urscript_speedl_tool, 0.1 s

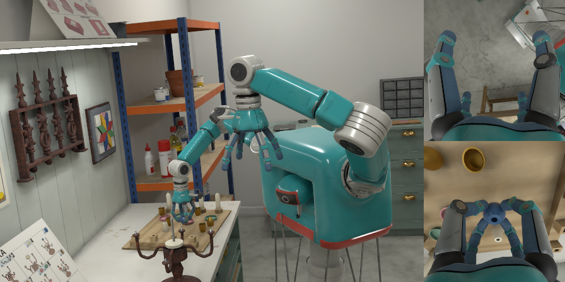R -179 703 1898, -1 100 0, -95 -1 -31, 30, tips 0 -22 123, 22 0 123, 0 22 123, -22 0 123. L 72 284 1117, 0 100 0, -40 0 92, 126, tips 0 73 123, 73 0 123, 0 -73 123, -73 0 123. Base. Camera 774, -2 20 98, 100 9 0

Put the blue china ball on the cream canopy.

speedl(in_tool([0.224, 0.067, -0.138, 0.00, 0.00, 0.00]), a=5) # right
rq_move(224) # right
set_thumb([0.000, 0.000, 0.000]) # right
set_index([0.000, 0.000, 0.000]) # right
set_middle([0.000, 0.000, 0.000]) # right
set_ring([0.000, 0.000, 0.000]) # right
speedl(in_tool([0.000, 0.000, 0.000, 0.00, 0.00, 0.00]), a=5) # left
rq_move(0) # left
set_thumb([0.000, 0.000, 0.000]) # left
set_index([0.000, 0.000, 0.000]) # left
set_middle([0.000, 0.000, 0.000]) # left
set_ring([0.000, 0.000, 0.000]) # left
set_base([0.000, 0.000, 0.00])
